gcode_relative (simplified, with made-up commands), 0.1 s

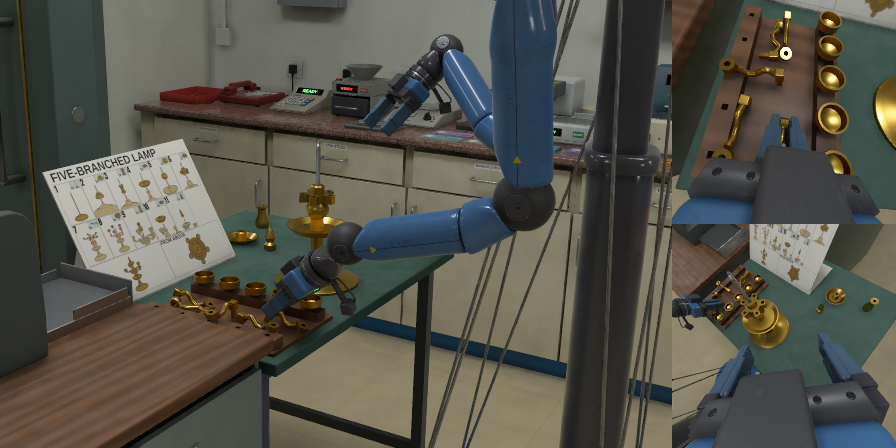R 384 -301 323, 58 39 -71, 56 -83 0, 94. L 480 140 40, 68 -19 -71, -27 -96 0, 14. Base. Camera -34 1625 673, 25 -93 -28, -96 -26 2

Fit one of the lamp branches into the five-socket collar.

T2 G91 G1 X0.0 Y0.0 Z0.0 A0.0 B0.0 C0.0 S0.0
